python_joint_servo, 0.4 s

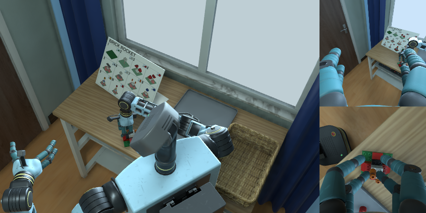R joints 47 10 -45 69 43 -94 49, 543 -64 95, 2 13 -99, 98 -20 -1, 27, tips 19 -21 131, 19 22 131, -19 14 133, -19 -13 132. L joints 1 42 69 144 99 -93 88, 347 342 511, 87 -40 -27, -43 -90 -6, 112, tips 19 66 131, 19 -66 131, -19 -66 131, -19 66 131. Torso joints 773. Base. Camera -403 297 1467, 55 -33 -76, -51 -86 0
right.servo_j([0.816, 0.170, -0.790, 1.201, 0.742, -1.633, 0.856])
right.gripper.move(0.027)
right.move_thumb(0.019, -0.021, 0.131)
right.move_index(0.019, 0.022, 0.131)
right.move_middle(-0.019, 0.014, 0.133)
right.move_ring(-0.019, -0.013, 0.132)
left.servo_j([0.026, 0.726, 1.203, 2.507, 1.719, -1.620, 1.541])
left.gripper.move(0.112)
left.move_thumb(0.019, 0.066, 0.131)
left.move_index(0.019, -0.066, 0.131)
left.move_middle(-0.019, -0.066, 0.131)
left.move_ring(-0.019, 0.066, 0.131)
torso.move(0.773)
base.move(0.000, 0.000, 0.000)

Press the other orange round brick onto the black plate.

right.servo_j([0.828, 0.142, -0.798, 1.153, 0.736, -1.603, 0.834])
right.move_middle(-0.019, 0.000, 0.127)
right.move_ring(-0.019, 0.001, 0.127)
left.servo_j([0.026, 0.726, 1.202, 2.506, 1.720, -1.620, 1.540])
